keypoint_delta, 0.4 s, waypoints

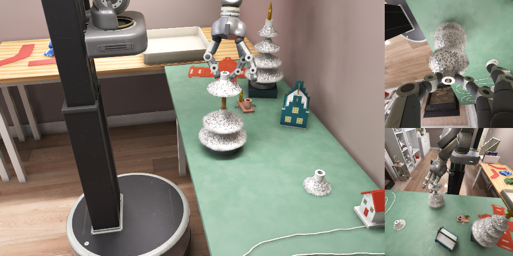R 100 491 1068, -7 94 -33, 98 1 -20, 25, tips 0 -26 176, 30 95 176, 0 22 178, -30 95 176. Camera 793, -1 55 83, 100 2 0

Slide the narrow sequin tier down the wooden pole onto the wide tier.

R499559500515501498487500504t500507498i500500500m500489496r500500500
